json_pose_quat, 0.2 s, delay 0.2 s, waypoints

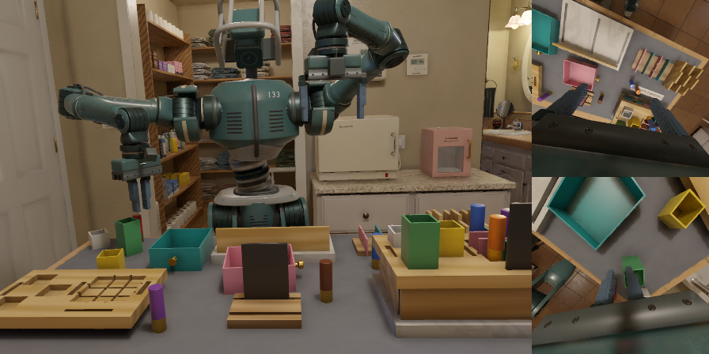R 386 -303 131, 0 0 -100, 77 -64 0, 19. L 506 149 336, 0 0 -100, 0 100 0, 110. Base. Camera 1341 -57 365, -98 7 -18, 8 100 -4
{"right": {"position": [0.386, -0.303, 0.131], "rotation": [0.001, -0.907, -0.422, -0.001], "gripper": 0.019}, "left": {"position": [0.506, 0.149, 0.336], "rotation": [0.000, -0.001, 1.000, 0.000], "gripper": 0.110}, "base": [0.000, 0.000, 0.000]}

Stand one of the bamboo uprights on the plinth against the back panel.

{"right": {"position": [0.385, -0.302, 0.130], "rotation": [0.002, -0.906, -0.423, -0.004]}, "left": {"position": [0.505, 0.153, 0.333], "rotation": [0.000, -0.022, 1.000, 0.000], "gripper": 0.070}}
